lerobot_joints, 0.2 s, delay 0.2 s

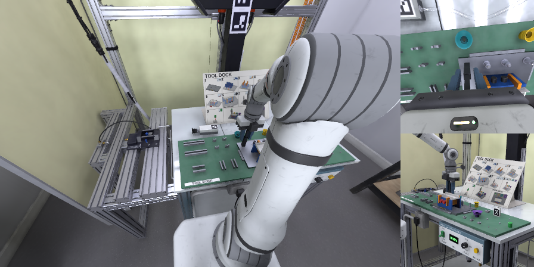R joints 23 7 119 -1 56 -22, 431 -157 83, -2 0 -100, 0 -100 0, 30. Torso joints 387. Camera 5 137 562, 71 -12 -70, -16 -99 0
{"j1.pos": 22.6, "j2.pos": 6.6, "j3.pos": 118.8, "j4.pos": -0.6, "j5.pos": 55.6, "j6.pos": -22.2, "grip.pos": 27, "t1.pos": 386.5}

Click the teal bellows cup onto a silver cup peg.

{"j1.pos": 22.6, "j2.pos": 6.1, "j3.pos": 118.3, "j4.pos": -0.6, "j5.pos": 56.7, "j6.pos": -22.2, "grip.pos": 27, "t1.pos": 386.6}
